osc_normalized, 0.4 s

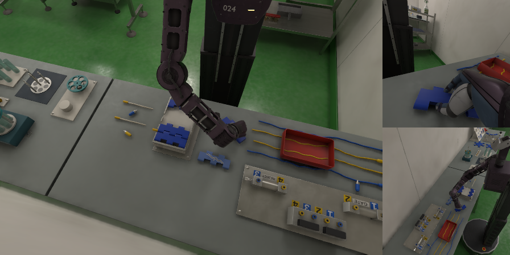R 292 56 13, -38 -19 -91, -45 89 0, 13, tips 13 20 104, 13 54 105, 6 38 52, -9 36 47, -18 35 43. Base. Camera 706 -48 808, -43 -8 -90, -15 99 -2

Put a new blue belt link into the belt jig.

[0.000, 0.000, 0.000, 0.000, 0.000, 0.000, 0.40, -0.013, -0.111, 0.010, -0.006, 0.118, 0.013, 0.000, 0.000, 0.009, -0.002, -0.004, 0.008, 0.000, 0.000, 0.000, 0.000, 0.000, 0.000]
